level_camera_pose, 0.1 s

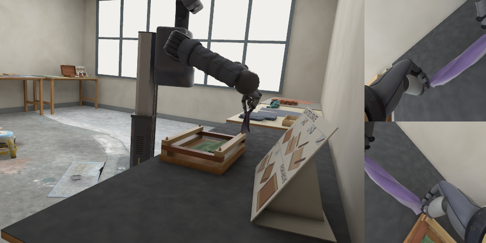R 346 179 1333, -11 99 4, 97 11 -20, 0, tips 15 37 123, 17 53 124, 7 45 63, -10 43 56, -22 41 51. L 417 177 1540, -11 99 3, -89 -11 43, 0, tips 16 -41 123, 16 -55 125, 7 -45 62, -11 -43 56, -22 -42 51. Base. Camera 1160, 1 19 98, 100 -8 0
R586545583489599504597511480000t500500500i500500500m500500500r500500500l500500500 L604544635489599503411489543000t500500500i500500500m500500500r500500500l500500500 B500500500

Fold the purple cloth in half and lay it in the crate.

R584548585489599503598512482000t502516494i502487495 L600548637489599503410489542000t501487495i503516493m500500501
